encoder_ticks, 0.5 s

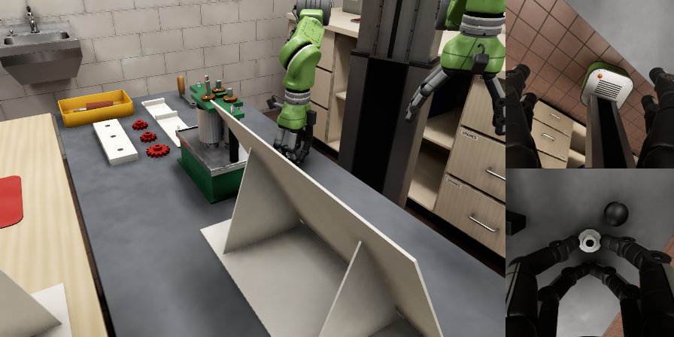R joints -27 -7 60 33 147 104 -3, 470 3 866, -1 0 -100, -100 3 1, 21, tips 18 -18 146, 18 19 145, -18 4 146, -18 -7 146. L joints 20 -19 80 56 110 159 -162, 455 337 1059, 0 0 -100, 32 -95 0, 126, tips 18 74 147, 18 -74 147, -18 -74 147, -18 74 147. Torso joints 830. Base. Camera 1182 472 1345, -65 -55 -52, -65 76 -1
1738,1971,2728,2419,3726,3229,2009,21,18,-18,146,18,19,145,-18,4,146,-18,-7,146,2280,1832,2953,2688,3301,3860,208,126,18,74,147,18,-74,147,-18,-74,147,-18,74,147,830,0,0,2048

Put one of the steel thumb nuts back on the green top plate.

1797,1868,2856,2493,3660,3364,2081,6,18,-7,141,18,3,139,-18,-14,137,-18,10,137,2280,1832,2953,2688,3300,3861,208,126,18,74,147,18,-74,147,-18,-74,147,-18,74,147,830,0,0,2048
